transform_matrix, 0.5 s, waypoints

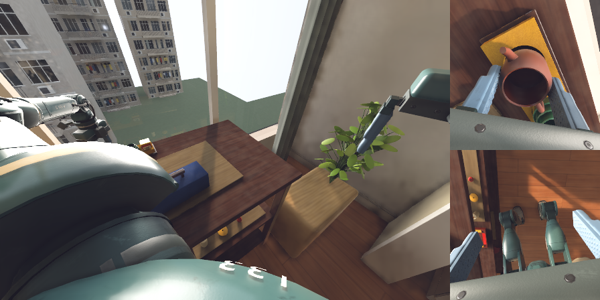R 415 -39 333, 0 0 -100, 0 -100 0, 110. L 108 787 81, 1 0 -100, 80 60 1, 57. Base. Head 43 39. Camera 92 58 493, 57 53 -63, 68 -73 0
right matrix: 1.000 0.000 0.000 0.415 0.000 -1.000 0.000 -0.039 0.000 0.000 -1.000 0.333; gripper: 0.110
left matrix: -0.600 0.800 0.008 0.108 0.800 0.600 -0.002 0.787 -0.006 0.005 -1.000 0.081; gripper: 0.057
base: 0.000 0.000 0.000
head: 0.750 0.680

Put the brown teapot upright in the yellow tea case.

left matrix: -0.602 0.798 0.010 0.108 0.798 0.602 0.000 0.786 -0.006 0.008 -1.000 0.053; gripper: 0.048
